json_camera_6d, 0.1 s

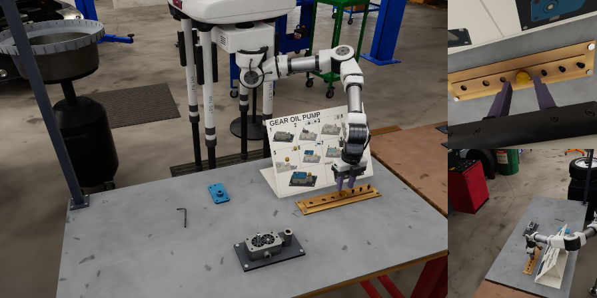R 444 136 1238, 3 83 56, 96 -18 22, 37. Base. Camera 872, -3 -83 -55
{"arm": {"position": [0.444, 0.136, 1.238], "rotation": [-0.289, -0.526, 0.799, 0.957, -0.185, 0.225], "gripper": 0.037}, "base": [0.000, 0.000, 0.000]}

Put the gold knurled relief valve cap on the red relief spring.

{"arm": {"position": [0.445, 0.143, 1.242], "rotation": [-0.290, -0.526, 0.799, 0.957, -0.186, 0.225], "gripper": 0.037}, "base": [0.000, 0.000, 0.000]}
